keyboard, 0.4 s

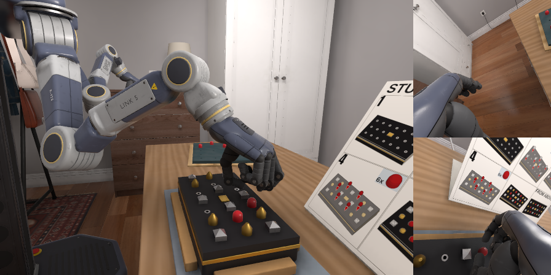R 78 179 379, 0 100 0, 94 0 -34, 10, tips 18 29 107, 18 65 108, 6 44 74, -10 40 66, -22 40 59. L -335 54 1104, 1 100 -1, -85 0 -52, 96, tips 15 12 123, 21 -106 124, 4 -106 125, -13 -107 122, -28 -104 102. Base. Camera 248, 0 21 98, 100 0 0

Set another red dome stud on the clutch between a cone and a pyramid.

R> a17 r2 w88 z2 thumb -1 -1 -1
